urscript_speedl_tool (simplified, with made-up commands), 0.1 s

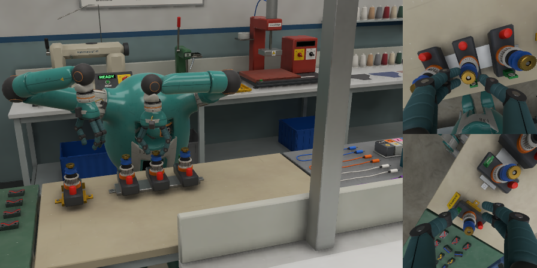R -383 508 1396, 0 100 0, 84 0 -54, 44, tips 0 -31 145, 12 30 146, -12 30 147. L -169 553 1429, 0 100 -1, -100 0 2, 32, tips 0 25 145, 12 -24 147, -12 -24 147. Base. Camera 688, 0 33 95, 100 1 0

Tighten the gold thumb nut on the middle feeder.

right: speedl(in_tool([0.000, 0.000, 0.000, 0.00, 0.00, 0.00]), a=5)
right: rq_move(166)
right: set_thumb([0.000, 0.000, 0.000])
right: set_index([0.000, 0.000, 0.000])
right: set_middle([0.000, 0.000, 0.000])
left: speedl(in_tool([0.009, -0.002, 0.002, -0.03, 0.01, -2.09]), a=5)
left: rq_move(188)
left: set_thumb([0.000, 0.000, 0.000])
left: set_index([0.000, 0.000, 0.000])
left: set_middle([0.000, 0.000, 0.000])
set_base([0.000, 0.000, 0.00])
